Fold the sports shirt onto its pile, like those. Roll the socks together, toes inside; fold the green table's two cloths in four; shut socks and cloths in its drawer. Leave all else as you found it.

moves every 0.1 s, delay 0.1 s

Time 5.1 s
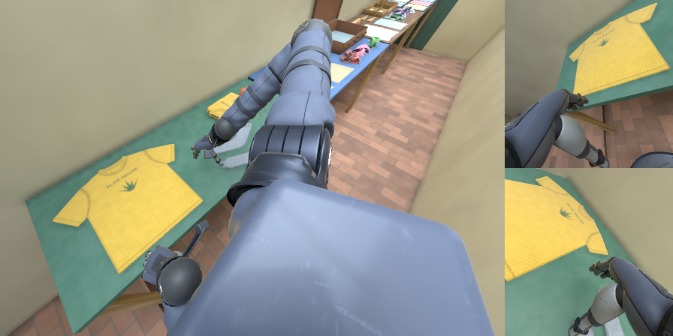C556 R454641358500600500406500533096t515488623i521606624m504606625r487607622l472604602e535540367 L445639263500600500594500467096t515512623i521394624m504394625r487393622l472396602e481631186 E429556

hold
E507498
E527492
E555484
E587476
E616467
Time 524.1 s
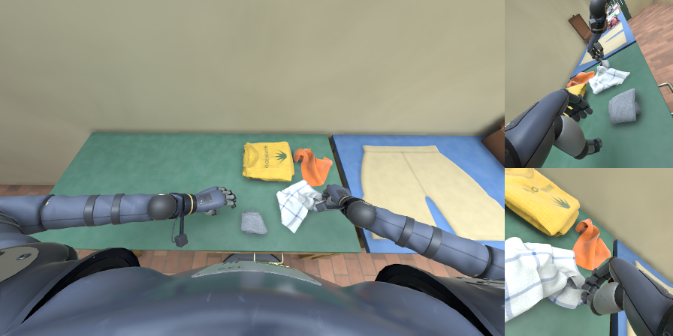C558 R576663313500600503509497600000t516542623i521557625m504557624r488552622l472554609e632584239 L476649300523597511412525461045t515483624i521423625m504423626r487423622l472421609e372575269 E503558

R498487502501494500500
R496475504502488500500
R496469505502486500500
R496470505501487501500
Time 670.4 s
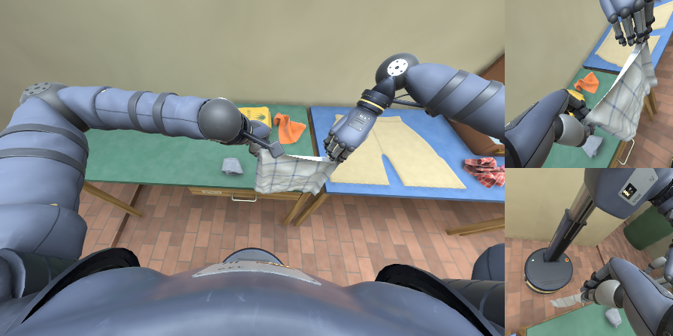C558 R563597321500600500431500428000t513545625i522552626m503550626r488547622l472549609e626547281 L505598324500600500445500417000t514455622i521443625m504445624r487448622l472446609e410552316 E503558

R500518500e500516500 L500518500e499516500
R500522500e500520500 L500522501e499520500
R500524500e500522500 L499524501e499523500
R500523500e500523500 L499523500e499523500
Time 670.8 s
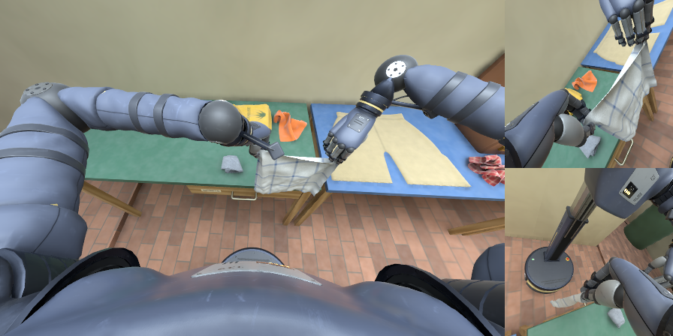C558 R563598321500600500431500428000t513545625i522552626m503550626r488547622l472549609e626547281 L505599324500600500445500417000t514455622i521443625m504445624r487448622l472446609e410552316 E503558

R500522500e500523500 L500523499e499523500
R500518500e500520500 L500518499e500519500
R500517499e500517500 L500516500e500517500
R500517499e500516500 L500516500e500517500
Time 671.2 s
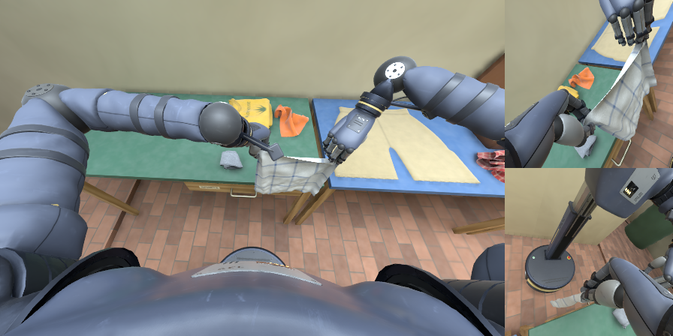C558 R563599321500600500431500428000t513545625i522552626m503550626r488547622l472549609e626548281 L505599324500600500445500417000t514455622i521443625m504445624r487448622l472446609e410553315 E503558

R500516500e500516500 L500517500e500517500
R500515500e500515500 L500516500e500516500
R500515500e500516500 L500515500e500515500
R500515500e501516500 L500515499e500515500
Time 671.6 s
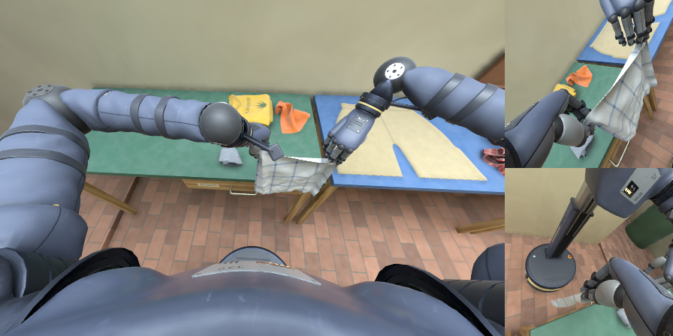C558 R563599321500600500431500428000t513545625i522552626m503550626r488547622l472549609e626548281 L505600324500600500445500417000t514455622i521443625m504445624r487448622l472446609e410553315 E503558

R500514500e501515500 L500513499e500514500
R499513500e501513500 L500513500e500513500
R499512499e500513500 L500513500e500513500
R500510499e500512500 L499511500e499511500
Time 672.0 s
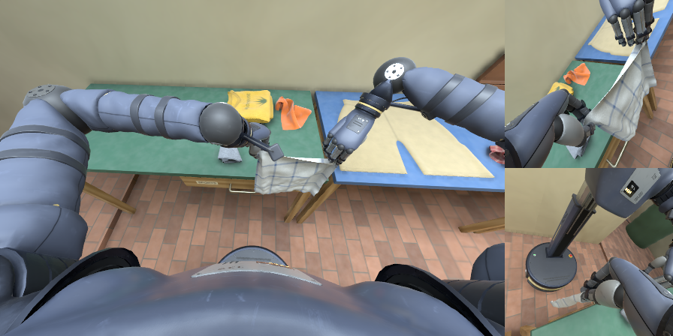C558 R563599321500600500431500428000t513545625i522552626m503550626r488547622l472549609e626548281 L505600324500600500445500417000t514455622i521443625m504445624r487448622l472446609e410553315 E503558

R500506500e500509499 Le499508500
hold
hold
hold
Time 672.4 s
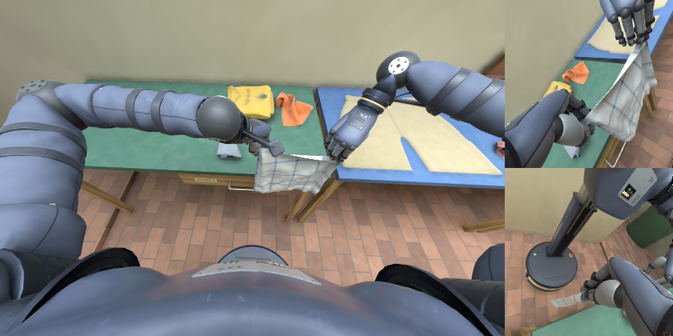C558 R563596321500600500431500428000t513545625i522552626m503550626r488547622l472549609e626546281 L505596324500600500445500417000t514455622i521443625m504445624r487448622l472446609e410551315 E503558

hold
hold
hold
hold
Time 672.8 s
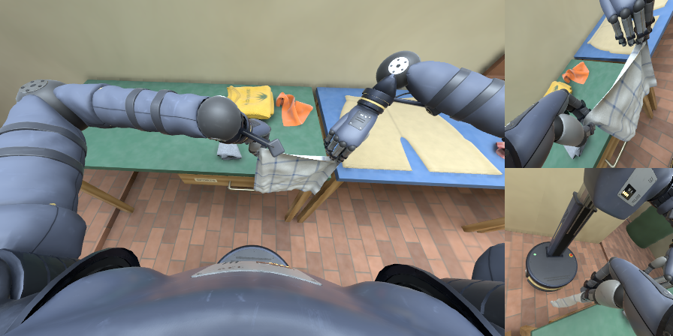C558 R563597321500600500431500428000t513545625i522552626m503550626r488547622l472549609e626546281 L505597324500600500445500417000t514455622i521443625m504445624r487448622l472446609e410551315 E503558

hold
B504500500
B516500500
B532500500
B545500500
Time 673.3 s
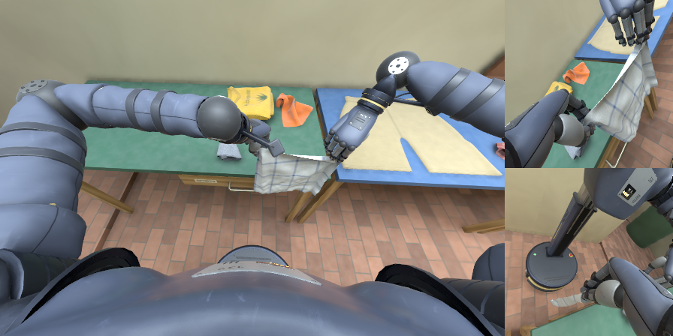C558 R563596321500600501431501428000t513545625i522552626m503550626r488547622l472549609e626546283 L505596325500600500445500417000t514455622i521443625m504445624r487448622l472446609e410551317 E503558

B549500500
B544500500
B532500499
B515500499
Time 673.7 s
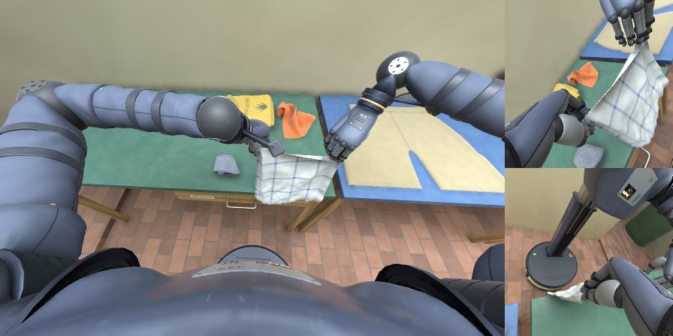C559 R563597320500600500431500428000t513545625i522552626m503550626r488547622l472549609e626546279 L505597324500600499445499417000t514455622i521443625m504445624r487448622l472446609e410551314 E503558

hold
L500498494
hold
hold
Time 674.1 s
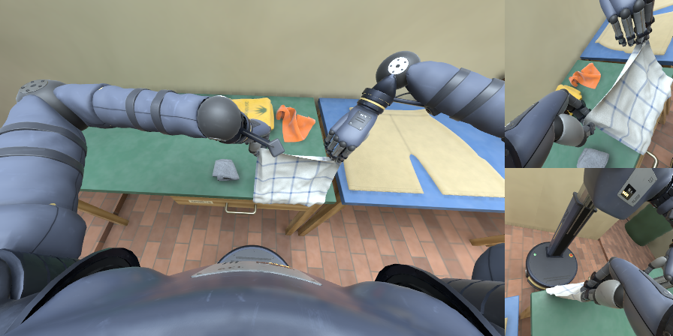C558 R563596321500600500431500428000t513545625i522552626m503550626r488547622l472549609e626546282 L505597325500600500445500417000t514455622i521443625m504445624r487448622l472446609e410551316 E503558

hold
hold
hold
hold
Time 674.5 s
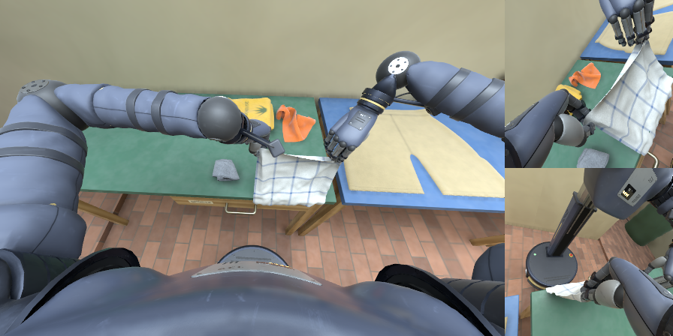C558 R563597321500600500431500428000t513545625i522552626m503550626r488547622l472549609e626546281 L505597324500600500445500417000t514455622i521443625m504445624r487448622l472446609e410551315 E503558

hold
hold
hold
hold
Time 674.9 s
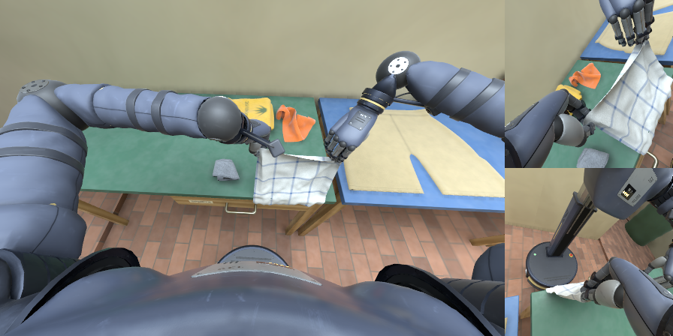C558 R563597321500600500431500428000t513545625i522552626m503550626r488547622l472549609e626546281 L505597324500600500445500417000t514455622i521443625m504445624r487448622l472446609e410551315 E503558

hold
hold
hold
R501503506500499502500 L500503506500499498500
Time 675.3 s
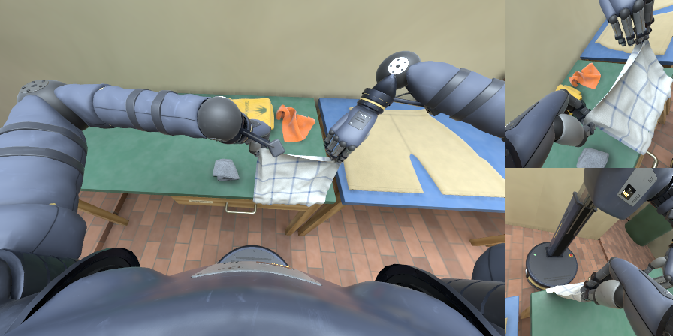C558 R563597321500600500431500428000t513545625i522552626m503550626r488547622l472549609e626546281 L505597324500600500445500417000t514455622i521443625m504445624r487448622l472446609e410551316 E503558

R501506511500499504500 L500506511500498497500
R501508513500499505500 L499508514499498496500
R501508514501499505500 L500508514499498496500
R501509513501499504500 L500508513500498496500
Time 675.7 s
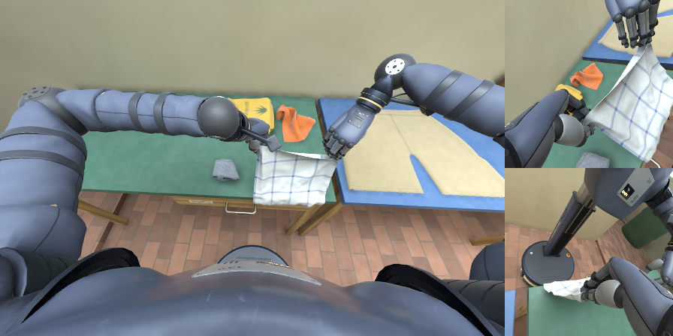C558 R563599325495600500432496427000t513545625i522552626m503550626r488547622l472549609e625548282 L505599329504600499447501415000t514455622i521443625m504445624r487448622l472446609e409553315 E503558

R502508513501498504500 L500508513500498496500
R502508513501498505500 L500508513500498496500
R501508513501499505500 L500508514500498496500
R501508514501499505500 L500508514500498496500
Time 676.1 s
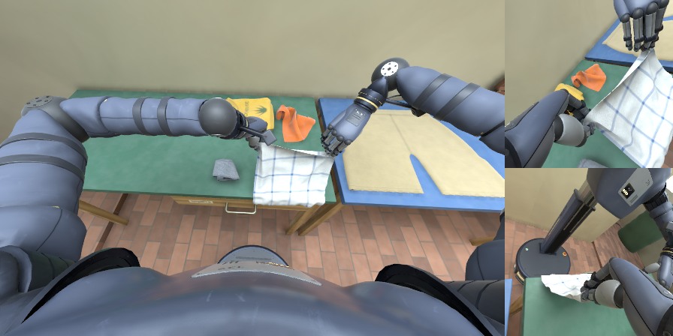C558 R564603331488599501434493425000t513545625i522552626m503550626r488547622l472549609e623551285 L505603334510600499449504414000t514455622i521443625m504445624r487448622l472446609e407557313 E503558

R502508513500499504500 L500508513500498496500
R502508513500499504500 L500507513500498496500
R501508513501499504500 L500507514500498496500
R501508513501499504500e493502508 L500508513499499496500
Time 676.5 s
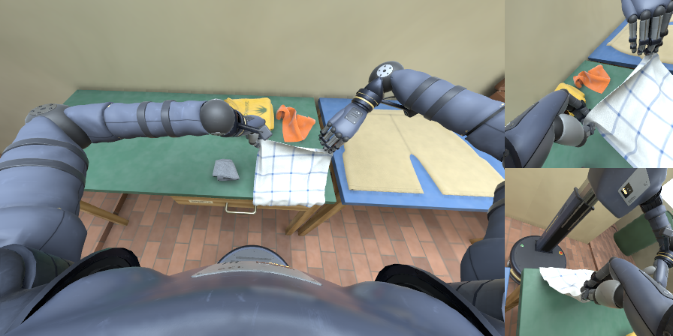C558 R564606337481598501436488424000t513545625i522552626m503550626r488547622l472549609e621553288 L506606340516599499452507412000t514455622i521443625m504445624r487448622l472446609e405561312 E503558

R501508513501499503500 L500509513500500496500
R501509513501499502500 L500509512500500496500
R501509512501499502500 L500509512500500497500e499502499
R501508512500499502500 L500508513500500497500e499502499
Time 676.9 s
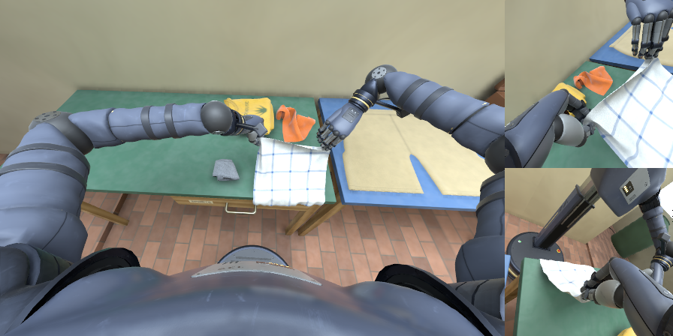C558 R565610342477597502437486423000t513545625i522552626m503550626r488547622l472549609e617555292 L506610346521598498453508412000t514455622i521443625m504445624r487448622l472446609e404564310 E503558

R501508512500499502500 L500508512500500497500
R501509512501499502500 L500509512500499497500
R501509512501499502500 L500509513500499497500
R501509512500499502500 L501508512500500496500
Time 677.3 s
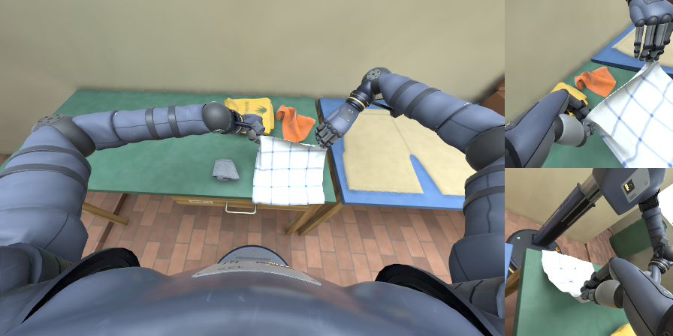C558 R565614347474596502439485422000t513545625i522552626m503550626r488547622l472549609e613558295 L506614351525597498454510412000t514455622i521443625m504445624r487448622l472446609e404565310 E503558

R501509513500500502500 L500509512500500496500
R501509513501500503500 L500509513500500497500
R501508511501499502500 L500508512500500497500
R501505507 L500505507
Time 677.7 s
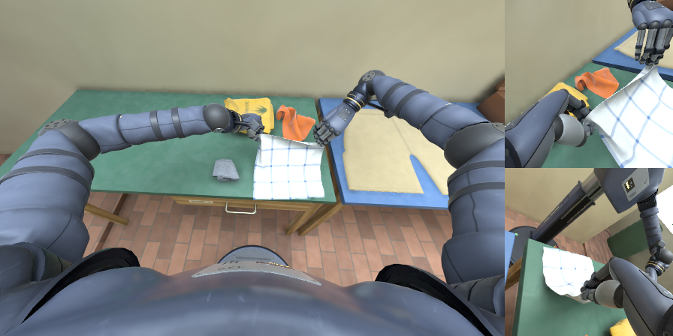C558 R565618353470595502440482422000t513545625i522552626m503550626r488547622l472549609e608560299 L507617357530596498454512412000t514455622i521443625m504445624r487448622l472446609e404568309 E503558

hold
hold
hold
hold
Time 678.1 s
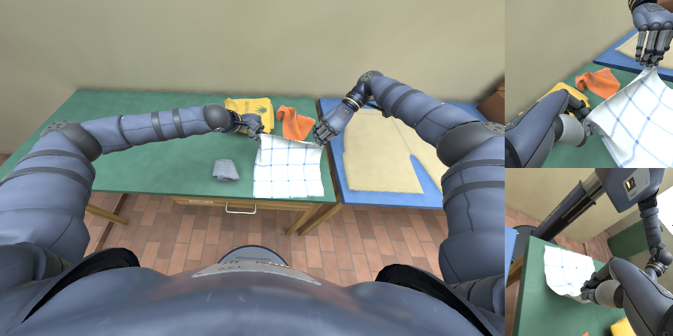C558 R565618354470595502441483421000t513545625i522552626m503550626r488547622l472549609e606561301 L507618358531595498454513412000t514455622i521443625m504445624r487448622l472446609e404569309 E503558

R500500500500500501500
hold
R500502497501500500500 L500502496502500501500
R500505493503500499500 L500505490504500502500
R500508490505500500500 L500508485506500502500
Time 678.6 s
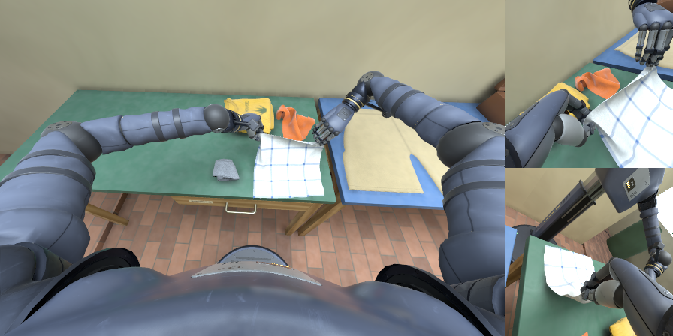C558 R565619354469595502441483421000t513545625i522552626m503550626r488547622l472549609e606562300 L506619357530595499454513412000t514455622i521443625m504445624r487448622l472446609e404569309 E503558

R500508489505500500500 L501508485507500502500
R500508489504500500500e514499487 L501508485506500503500
R500508489504500500500e513497489 L500508485506500503500
R500507489504500500500e513499487 L500508485506499503500
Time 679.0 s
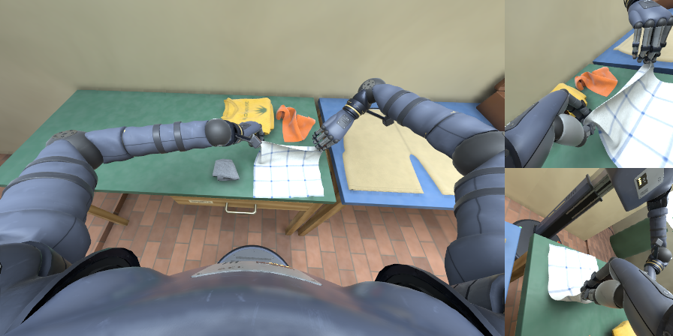C558 R565622350470595509440488421000t513545625i522552626m503550626r488547622l472549609e612562295 L506622352527596507454520413000t514455622i521443625m504445624r487448622l472446609e403574307 E503558

R500506488504500499500 L500507485505499502500
R500505487504500499500 L500506485505500502500e500507497
R500505487503500499500 L499506486505500502500e500506497
R499505488503500500500 L500505486505499502500
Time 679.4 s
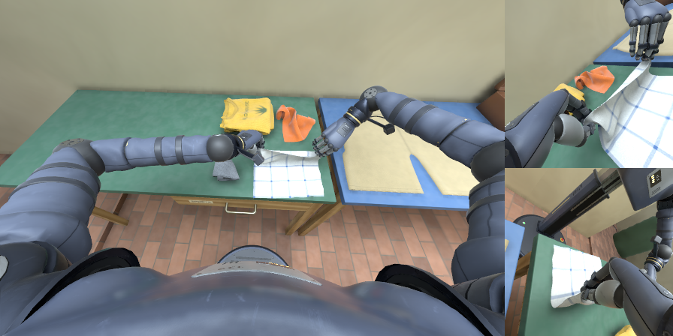C558 R565625345471595514440494420000t513545625i522552626m503550626r488547622l472549609e618562290 L506625346523596516454525415000t514455622i521443625m504445624r487448622l472446609e403578305 E503558

R499505488503500500500 L500506485505499502500
R500506487503500499500 L500506485505500502500m500501499
R500505487503500499500 L500505486504500502500
R500505487503500499500 L500505486504500502500
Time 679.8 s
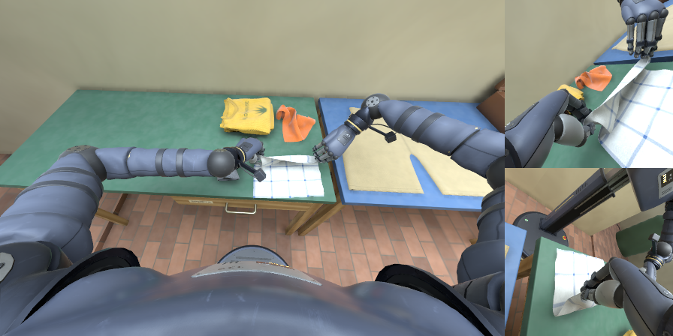C558 R565627340472594519440498420000t513545625i522552626m503550626r488547622l472549609e622562285 L506627340520595523454530417000t514455622i521443625m504445624r487448622l472446609e403582303 E503558

R499505487503500499500 L500506485505499502500
R499505487503500499500 L500506485505499502500
R500505488503500499500 L500505486505499502500e504508497
R499506487503500499500 L500505485505500502500
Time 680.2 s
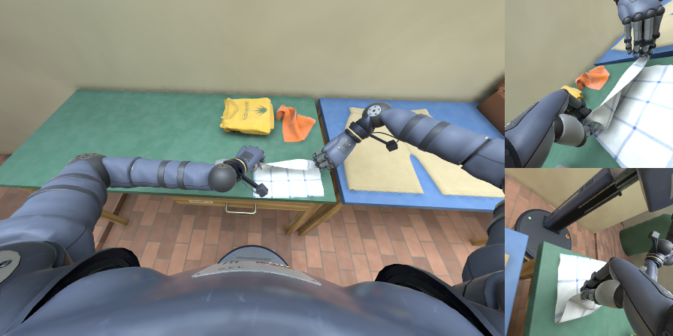C558 R565629335474594523440503420000t513545625i522552626m503550626r488547622l472549609e626562280 L506629334517594530454535418000t514455622i521443625m504445624r487448622l472446609e405587301 E503558

R499507487503499498500 L500507485505500502500
R499507486504498498500 L499508485504499502500
R499507486504498498500 L499508484504499502500
R499507486504499497500 L500508484505499502500
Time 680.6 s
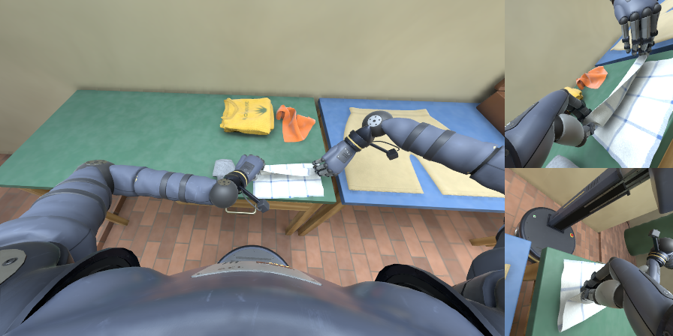C558 R565632329476593528441508419000t513545625i522552626m503550626r488547622l472549609e628562275 L506632328515592536453539421000t514455622i521443625m504445624r487448622l472446609e406591299 E503558

R499507486504499497500e506496491 L500508485505499502500e507511496
R499508486504498497500e505496492 L500509485505499502500
R499508486504498498500 L500508485505499502500
R499508486504498498500 L499508485505499502500
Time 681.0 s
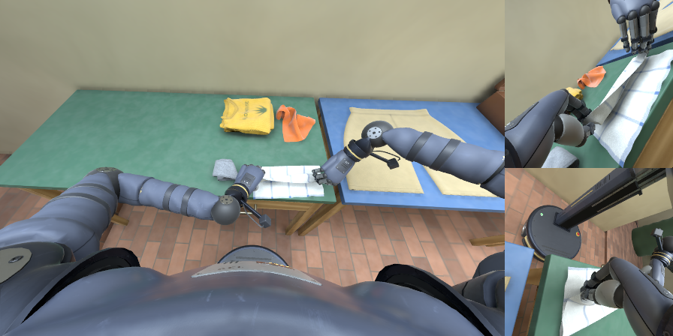C558 R565635323479592533443516419000t513545625i522552626m503550626r488547622l472549609e631561272 L506635322512589543453543423000t514455622i521443625m504445624r487448622l472446609e408596297 E503558

R499507486504498497500 L499508485505499502500
R499505489503499498500 L500506488503499502500
hold
hold
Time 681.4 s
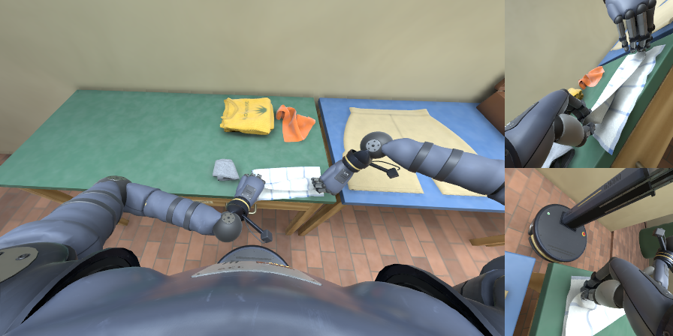C558 R564638318481591537446522419000t513545625i522552626m503550626r488547622l472549609e632561268 L505638316508587549453547425000t514455622i521443625m504445624r487448622l472446609e411601293 E503558

hold
R500500500
hold
hold
R500500497502500499500 L499500497502500500500
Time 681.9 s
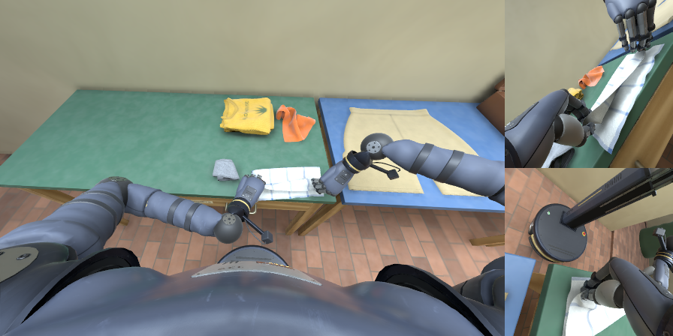C558 R564639318481591538446522419000t513545625i522552626m503550626r488547622l472549609e632561268 L505638316508587549453547425000t514455622i521443625m504445624r487448622l472446609e411602293 E503558

R500499494503500499500 L498500493503500499500
R499499492503500500500 L497500491503500499500
R499499491503500500500 L497500491503500500500
R500499491503500500500 L497499492503500500500
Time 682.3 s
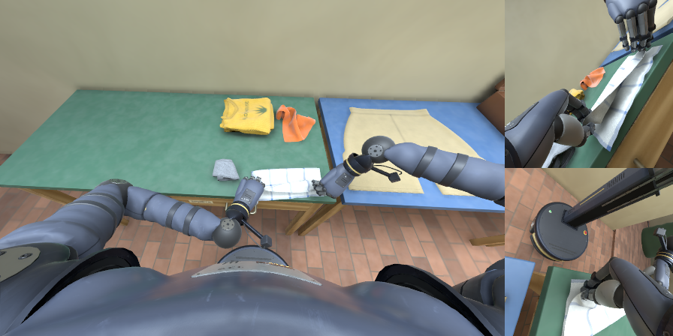C558 R564638316482590540446525420000t513545625i522552626m503550626r488547622l472549609e633560265 L505638313509585552453549427000t514455622i521443625m504445624r487448622l472446609e410603292 E503558

R500499493503500500500 L498499493503500500500e500501499
R500500496 L499500495
R499500498
hold
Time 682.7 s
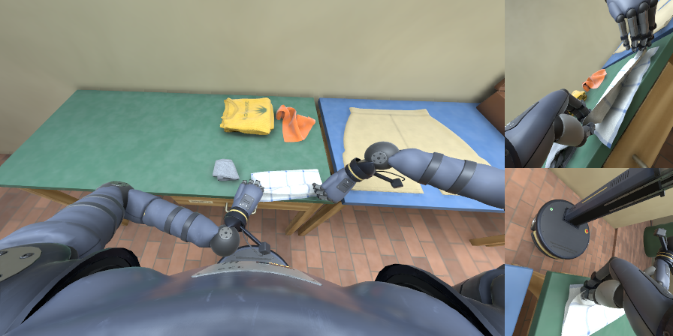C558 R564638313482588544446529421000t513545625i522552626m503550626r488547622l472549609e635559262 L504638311509583555453552429000t514455622i521443625m504445624r487448622l472446609e411604291 E503558

R500500500 L499500500
hold
hold
hold
R500494506498500501500 L500494507497502500500
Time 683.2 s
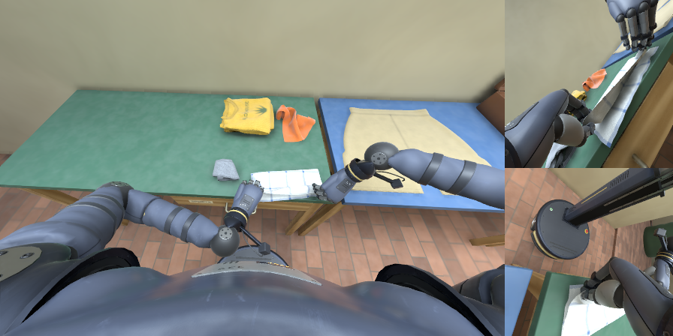C558 R564638313482588544446528421000t513545625i522552626m503550626r488547622l472549609e635560262 L504638311508583555453552429000t514455622i521443625m504445624r487448622l472446609e410604291 E503558

R501488511496500501500 L500488513494503500500
R501485514494500502500 L500485516493504499500
R501486514494500502500 L501485516493504499500
R500486514494500502500 L501485516493504500500
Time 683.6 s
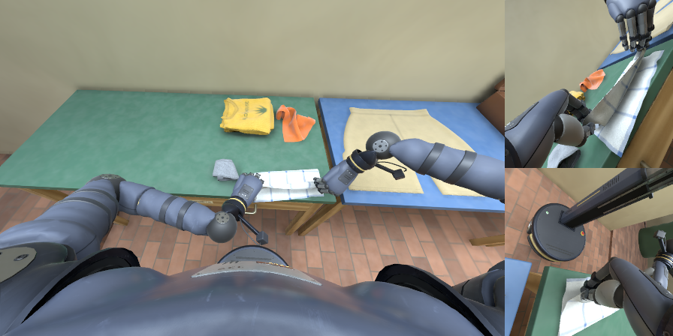C558 R564633317480590538445522419000t513545625i522552626m503550626r488547622l472549609e634559265 L504634316511587548450546427000t514455622i521443625m504445624r487448622l472446609e408599294 E503558

R501486513494500502500 L501485515493504500500e492477514
R501485513495501502500 L500485515493504500500
R501485513495501502500 L500485516493504499500
R500486513494500502500 L500485515492504499500
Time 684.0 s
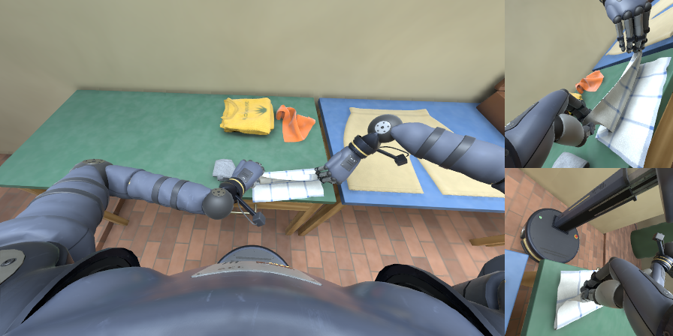C558 R564627323477592531444514418000t513545625i522552626m503550626r488547622l472549609e632559270 L504628322514592538446539425000t514455622i521443625m504445624r487448622l472446609e404590299 E503558

R500487513494500501500 L500486516493504500500
R501490514495501501500e493497514 L501489517494504500500
R501493515496501501500e492497515 L501492518495503499500
R501494515496500502500 L501493518495502499500
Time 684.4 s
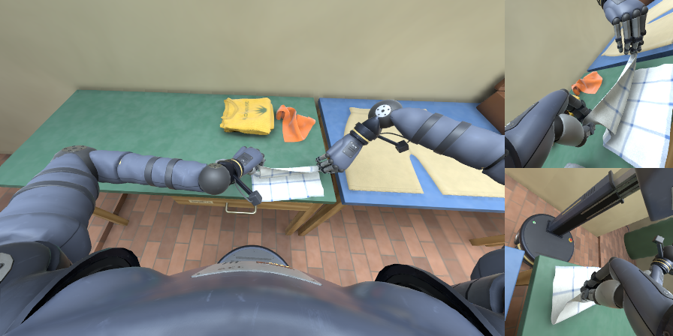C558 R565623328475594523443505418000t513544625i522552626m503550626r488547622l472549609e629558275 L505623328516595528442532425000t514455622i521443625m504445624r487448622l472446609e402581302 E503558

R501494515496500502500 L500494518495502499500
R501494515495501501500 L500494518495503499500
R500494515495501501500 L501493518496503499500
R501494515496501501500 L500494518496502499500e499484506
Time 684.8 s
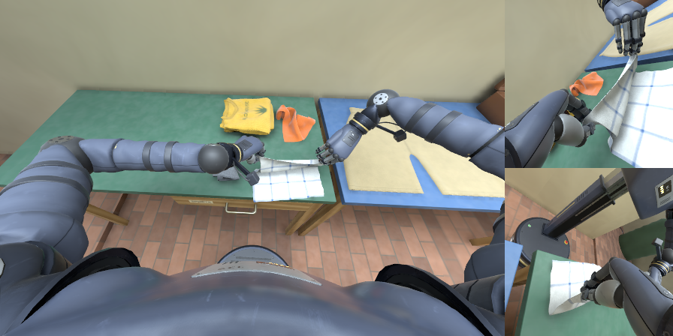C558 R565620335473595517443498418000t513544625i522552626m503550626r488547622l472549609e625558281 L505620336518596520439527425000t514455622i521443625m504445624r487448622l472446609e400575304 E503558

R501494515496501501500 L500494518495502499500
R501494515496500502500 L500494519495503499500
R501494515496500502500 L501493518495503499500
R501495515496501501500 L501493518496502499500
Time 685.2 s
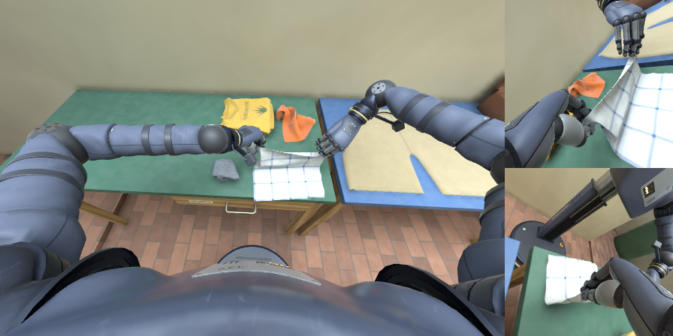C558 R565617341471595511442492419000t513544625i521552626m503550626r488547622l472549609e621559287 L505618344520597512437522426000t514455622i521443625m504445624r487448622l472446609e400568307 E503558

R501495515496501501500 L501494518496502499500
R501498515497501501500e487498514 L501498519496502499500
R501502514498500500500 L501501520497502500500
R501504514498500500500 L501503519498501500500
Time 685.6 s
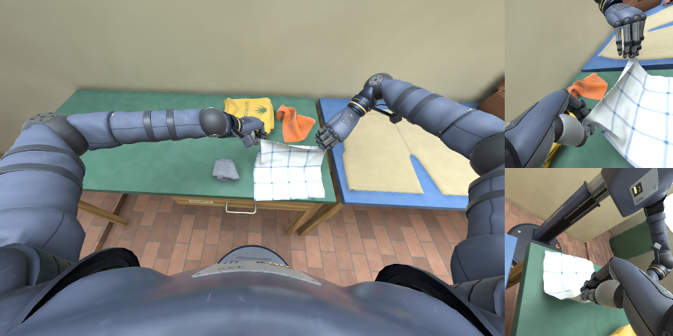C558 R566616347469595506442487420000t513544625i521552626m504550626r488547622l472549609e615559293 L506616351521598506435518426000t514455622i521443625m504445624r487448622l472446609e402564309 E503558

R500504514498501500500 L501504519498501500500
R500504514498501500500 L501504519497501500500
R501504513 L501503519497501500500
R501504513498500500500 L500503520498501500500e510491507
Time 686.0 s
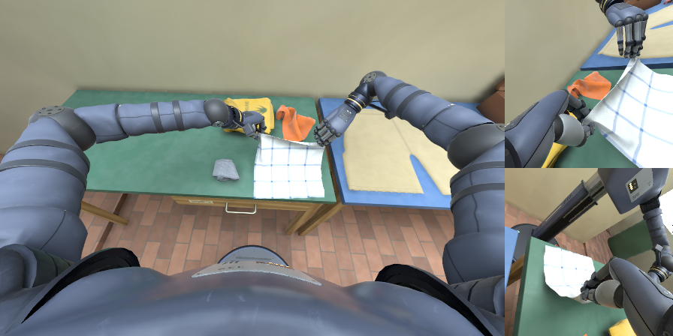C558 R566618353469595504441484421000t513544625i521551626m504550626r488547622l472549609e609560299 L506618359521598501434515427000t514455622i521443625m504445624r487448622l472446609e405562312 E503558

R501503513498501499500 L501503518498501500500e509492506
R500502508 L500502511e507498504
L500501503
hold
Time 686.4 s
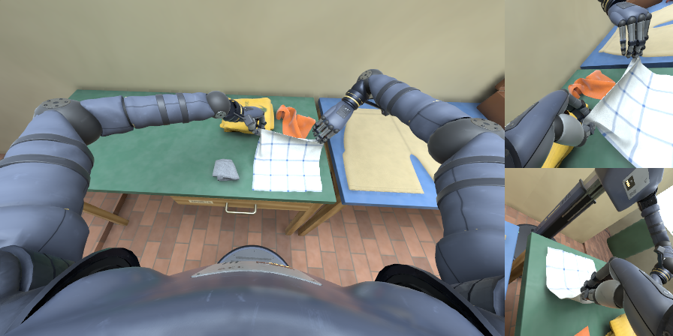C558 R566619357470595502441482422000t513544625i521552626m504550626r488547622l472549609e602561303 L507619365521598498433513427000t514455622i521443625m504445624r487448622l472446609e409559314 E503558

hold
L500500500
hold
R500503498501500500500 L499503497501500500500
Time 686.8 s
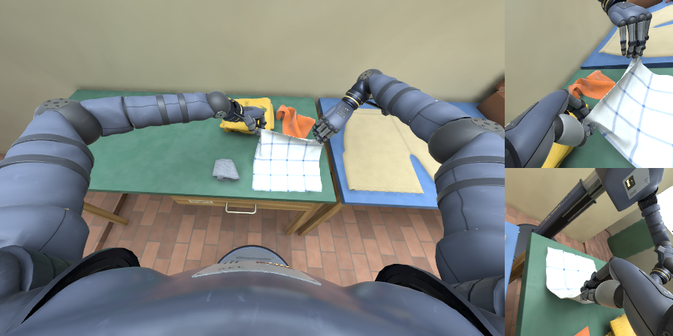C558 R566619357470595502440483422000t513544625i521552626m504550626r488547622l472549609e602561303 L507619365521598499433513427000t514455622i521443625m504445624r487448622l472446609e409559314 E503558

R499506494503500500500 L499507490504500500500
R499509490504500500500 L499510486506500500500
R500510489504500500500 L499510485506500500500
R499510489505500500500 L498510485506500500500
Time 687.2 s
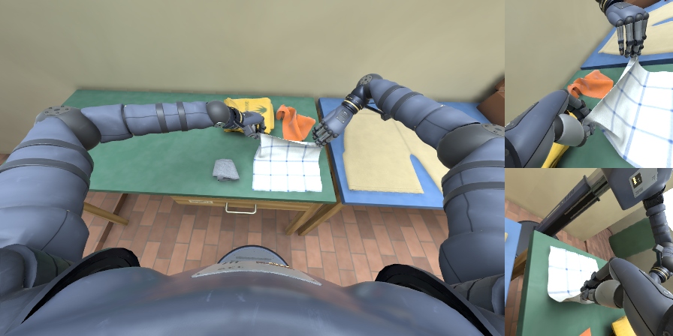C558 R566622354470595506440486421000t513544625i521552626m504550626r488547622l472549609e606562300 L506622362521598505433518428000t514455622i521443625m504445624r487448622l472446609e407562313 E503558

R499510489505500500500 L498510485506500499500
R499509489504500500500e513498489 L499510485506500500500
R499507488504500500500e513498488 L499508484506500501500
R499506487504500499500 L499506484506500501500
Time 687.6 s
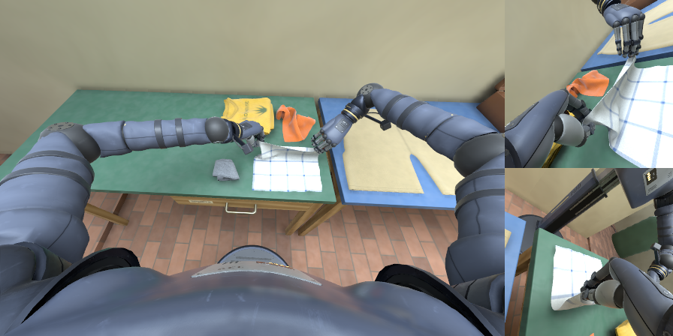C558 R565626350470595512440492420000t513544625i522552626m503550626r488547622l472549609e612563295 L506626356521597513433524430000t514455622i521443625m504445624r487448622l472446609e404570309 E503558

R499506487504500499500 L499506484506500501500
R498506487503500499500 L498506484505499502500
R498506487503500499500 L498506484505499502500
R499506487503500499500 L499506484506500501500
